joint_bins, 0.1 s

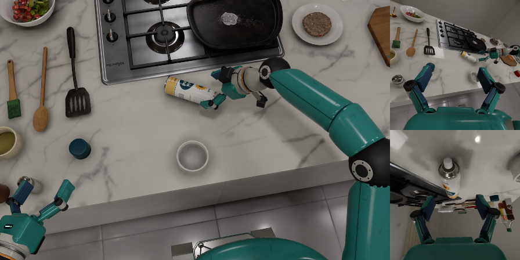R joints -16 42 78 16 39 121, 630 26 96, 31 56 -77, -87 49 0, 86. L joints 56 -15 113 63 69 95, 390 406 281, 86 -37 -36, -23 -90 38, 96. Torso joints 503. Camera 200 142 954, 35 -6 -94, -17 -98 0

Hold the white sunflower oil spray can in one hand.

126 136 117 122 132 134 228 128 128 128 128 128 128 255 128
